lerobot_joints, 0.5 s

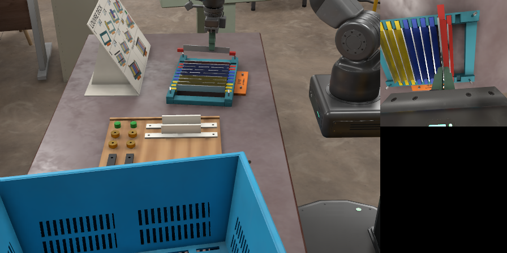R joints 35 51 79 2 48 -29, 480 -362 115, 4 0 -100, -12 -99 -1, 2. Torso joints 481. Base. Camera 516 1531 951, 2 -85 -53, -100 -1 -2
{"j1.pos": 34.6, "j2.pos": 50.8, "j3.pos": 79.5, "j4.pos": 1.9, "j5.pos": 48.0, "j6.pos": -28.9, "grip.pos": 2, "t1.pos": 481.2, "forward.pos": 0.0, "left.pos": 0.0, "turn_left.pos": 0.0}

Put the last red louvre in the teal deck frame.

{"j1.pos": 38.3, "j2.pos": 56.5, "j3.pos": 74.8, "j4.pos": 1.8, "j5.pos": 46.5, "j6.pos": -32.4, "grip.pos": 0, "t1.pos": 481.3, "forward.pos": -0.2, "left.pos": 0.0, "turn_left.pos": 0.0}
